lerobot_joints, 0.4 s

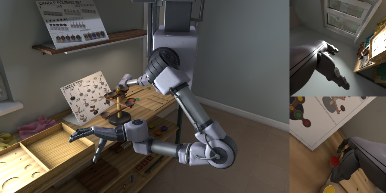R joints 15 33 49 16 -34 5, 459 -665 28, -10 -24 -97, 94 -35 -1, 29, tips 16 16 109, 24 76 110, 5 43 74, -11 40 66, -27 38 59. L joints -51 28 135 -74 -40 68, 314 365 309, 59 53 -61, -77 13 -62, 96, tips 15 12 123, 26 -105 124, 5 -106 125, -16 -106 122, -40 -102 103. Torso joints 561. Base. Camera -10 958 851, 14 -89 -44, -99 -16 1
{"right_j1.pos": 14.5, "right_j2.pos": 33.5, "right_j3.pos": 48.5, "right_j4.pos": 15.7, "right_j5.pos": -33.7, "right_j6.pos": 4.8, "right_grip.pos": 30, "right_thumb_x.pos": 15.9, "right_thumb_y.pos": 16.1, "right_thumb_z.pos": 108.6, "right_index_x.pos": 23.6, "right_index_y.pos": 76.4, "right_index_z.pos": 109.5, "right_middle_x.pos": 5.0, "right_middle_y.pos": 43.3, "right_middle_z.pos": 73.9, "right_ring_x.pos": -11.3, "right_ring_y.pos": 40.0, "right_ring_z.pos": 65.9, "right_little_x.pos": -27.1, "right_little_y.pos": 37.7, "right_little_z.pos": 59.1, "left_j1.pos": -51.4, "left_j2.pos": 27.9, "left_j3.pos": 134.6, "left_j4.pos": -74.5, "left_j5.pos": -39.6, "left_j6.pos": 68.1, "left_grip.pos": 100, "left_thumb_x.pos": 15.0, "left_thumb_y.pos": 12.0, "left_thumb_z.pos": 123.1, "left_index_x.pos": 25.9, "left_index_y.pos": -105.4, "left_index_z.pos": 124.4, "left_middle_x.pos": 5.0, "left_middle_y.pos": -106.2, "left_middle_z.pos": 125.3, "left_ring_x.pos": -16.1, "left_ring_y.pos": -106.4, "left_ring_z.pos": 121.7, "left_little_x.pos": -39.7, "left_little_y.pos": -102.0, "left_little_z.pos": 103.2, "t1.pos": 560.7, "forward.pos": 0.0, "left.pos": 0.0, "turn_left.pos": 0.0}

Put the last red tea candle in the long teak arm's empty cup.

{"right_j1.pos": 16.8, "right_j2.pos": 32.5, "right_j3.pos": 43.1, "right_j4.pos": 15.4, "right_j5.pos": -30.1, "right_j6.pos": 2.8, "right_grip.pos": 30, "right_thumb_x.pos": 15.4, "right_thumb_y.pos": 15.7, "right_thumb_z.pos": 108.7, "right_index_x.pos": 23.7, "right_index_y.pos": 76.3, "right_index_z.pos": 109.6, "right_middle_x.pos": 5.0, "right_middle_y.pos": 43.3, "right_middle_z.pos": 74.0, "right_ring_x.pos": -11.4, "right_ring_y.pos": 40.1, "right_ring_z.pos": 65.7, "right_little_x.pos": -27.1, "right_little_y.pos": 37.7, "right_little_z.pos": 58.7, "left_j1.pos": -51.4, "left_j2.pos": 27.9, "left_j3.pos": 134.6, "left_j4.pos": -74.4, "left_j5.pos": -39.6, "left_j6.pos": 68.1, "left_grip.pos": 100, "left_thumb_x.pos": 15.0, "left_thumb_y.pos": 11.9, "left_thumb_z.pos": 123.1, "left_index_x.pos": 25.9, "left_index_y.pos": -105.4, "left_index_z.pos": 124.4, "left_middle_x.pos": 5.0, "left_middle_y.pos": -106.2, "left_middle_z.pos": 125.3, "left_ring_x.pos": -16.1, "left_ring_y.pos": -106.3, "left_ring_z.pos": 121.7, "left_little_x.pos": -39.7, "left_little_y.pos": -102.0, "left_little_z.pos": 103.2, "t1.pos": 560.7, "forward.pos": 0.0, "left.pos": 0.0, "turn_left.pos": 0.0}
